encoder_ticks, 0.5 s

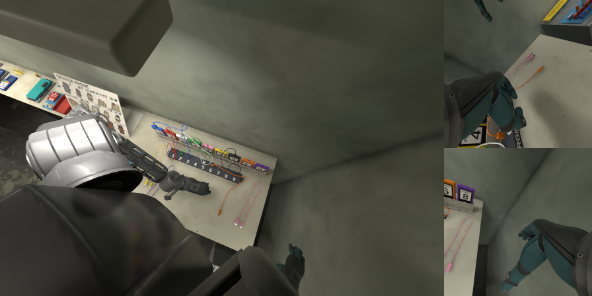R joints -54 12 4 142 5 -51 9, 251 -266 257, -1 0 -100, 100 0 -1, 96, tips 15 -12 123, 21 106 124, 4 106 125, -13 107 122. L joints -24 54 -59 115 -42 -28 44, 144 157 102, 20 10 -97, -54 84 -2, 11, tips 17 -29 106, 17 -66 108, 7 -44 74, -10 -40 66. Torso joints 696. Base. Camera 191 42 971, 19 25 -95, 80 -59 0
1430,2189,2092,3663,2101,1462,2154,96,15,-12,123,21,106,124,4,106,125,-13,107,122,1775,2664,1377,3352,1574,1731,2546,11,17,-29,106,17,-66,108,7,-44,74,-10,-40,66,696,0,0,2048

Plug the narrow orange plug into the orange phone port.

1431,2190,2093,3663,2103,1462,2154,96,15,-12,123,21,106,124,4,106,125,-13,107,122,2003,2499,1224,3195,1915,1763,2398,12,17,-28,106,17,-66,108,7,-43,74,-10,-40,66,696,0,0,2048
